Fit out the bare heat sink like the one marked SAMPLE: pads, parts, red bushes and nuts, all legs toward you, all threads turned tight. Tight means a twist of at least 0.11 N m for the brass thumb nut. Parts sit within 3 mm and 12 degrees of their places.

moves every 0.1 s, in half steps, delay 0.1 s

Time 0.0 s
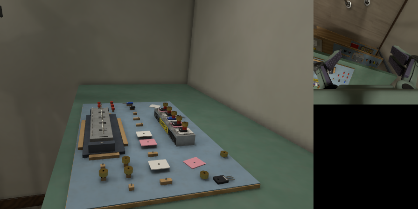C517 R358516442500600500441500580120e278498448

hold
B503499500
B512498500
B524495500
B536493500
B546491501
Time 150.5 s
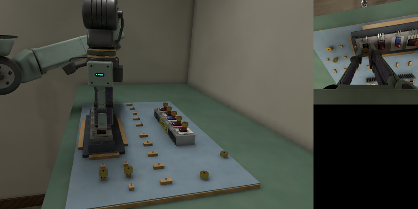C517 R469551374500600500499500600016e452507461

R500500500500612500500e501504502
R500500500500610500500
R501500502498614501500
R501500502498604501500
R501500502499564498500
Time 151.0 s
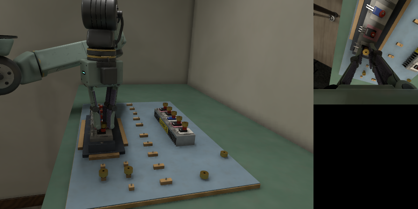C517 R469551374499600500585500553016e454512460

hold
R502500499500504500500
R503500500500500500500
hold
R500500500500500500500
hold
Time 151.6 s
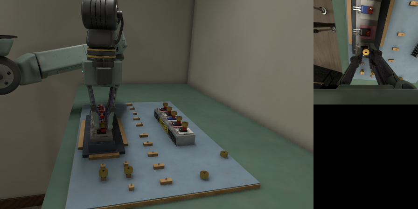C517 R469551374500600500594500534016e456516459

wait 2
R500500500500500500510
R500500500500498500507e497492503
Re494484502
hold
R500502500500496500500e494488502
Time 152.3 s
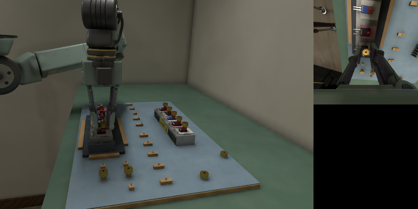C517 R469551374500600500594500535023e455514460

R502502499500464500500e484462505
R500500500500420500500
R500498500500394500500
R500500500500390500500
R500500500500390500500e483464501
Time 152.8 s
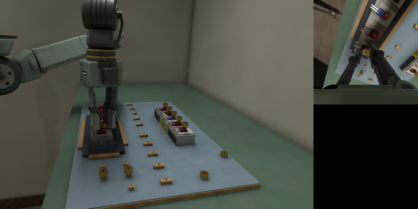C517 R469551374500600500567500575023e451505461

R500500500500390500500
R500500500500388500500e487476500
R500498500500390500500e498500501
R500500500500390500500e503506500
R500500500500388500500e501502502
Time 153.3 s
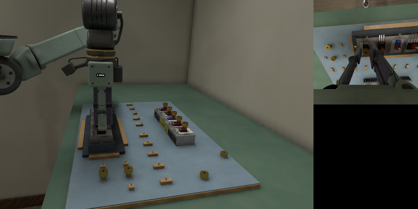C517 R469551374500600500472500596023e448498461

R500500500500392500500e503506500
R500500500500388500500e497496500
R500500500500388500500e499498498
R500500500500388500500e497494500
R500500500500388500500e503506500
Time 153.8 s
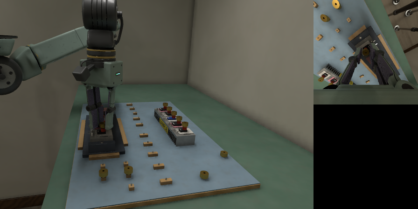C517 R469551374500600500404500526023e448498461

R501500502501388502500e502502499
R500500500501392502500e500500500
R500500500500388500500e501504502
R500500500502388499500e500500500
R500500500500388500500e502504499
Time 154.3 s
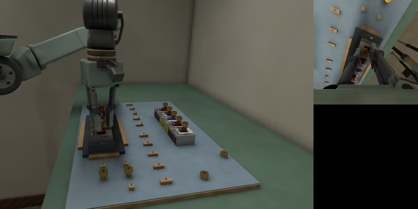C517 R469551374500600500427500432023e448499461

R500500500500388500500e496492498
R500500500500390500500e499496498
R500500500501390502500e500498500
R500500500500386500500e502502499
R500500500500390500500e503506500
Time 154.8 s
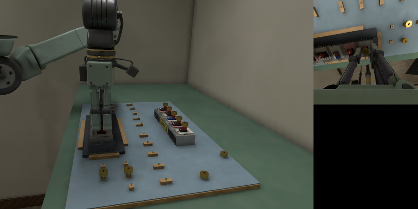C517 R469551374500600500520500402023e448498461

R500500500500390500500e497494500
R500500500501390502500e499496498
R500500500501396502487e496492498
R500500500500462500500
R500500500500548500500e516530500
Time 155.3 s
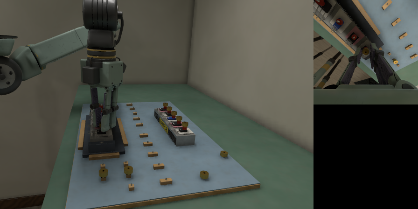C517 R469551374500600500593500464022e447497461

R500500500500600500500
R502500499499610498500
R502500499499612498500
R502500499500612500494e512520496
R500500497498614501500e499494498
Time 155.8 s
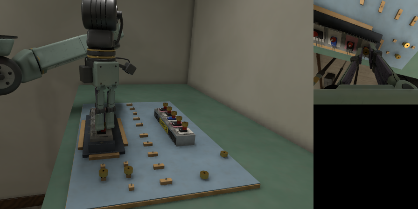C517 R469551374500600500545500411016e452507461

R500500497497614500500e498498501
R500500497497612500500e500500500
R500500497497612500500e503508497
R500500497500612500500e502502499
R500500497498612501500e502502499
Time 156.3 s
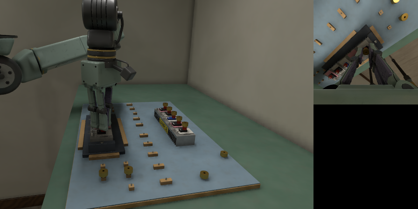C517 R469551374500600500448500415016e452507461

R499500498498614501500e497494503
R497500497497614500500e502504499
R497500497497614500500e498500501
R497500497498614501500e504508499
R499500498500614500500e502502499
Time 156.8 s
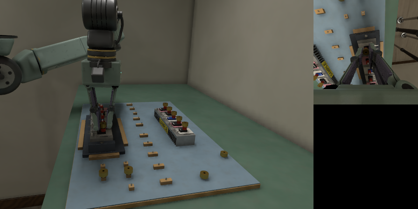C517 R470551374500600500400500499016e452507461

R499500498500612500500e499496498
R499500498498612501500e497494500
R499500498498610501500e500500500
R497500500500610500500e502502499
R497500500500614500500e503506500
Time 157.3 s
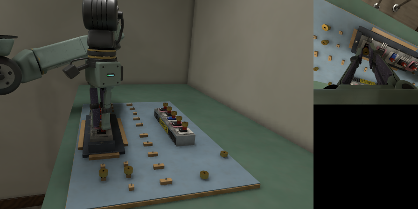C517 R469551374500600500447500585016e452507461

R497498500500614500500e502502499
R499498498500612500500e497492503
R500498500500612500500e500500500
R500498500500612500500e504510499
R500498500500608500500e503508500
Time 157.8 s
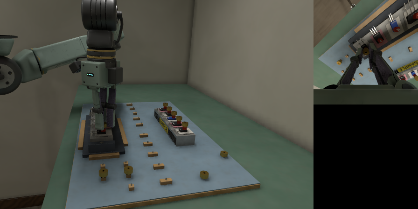C517 R469552374500600500546500589016e452507461

R500498500498606501500
R500498500498574501500e509520498
R500498500500532500500
hold
hold
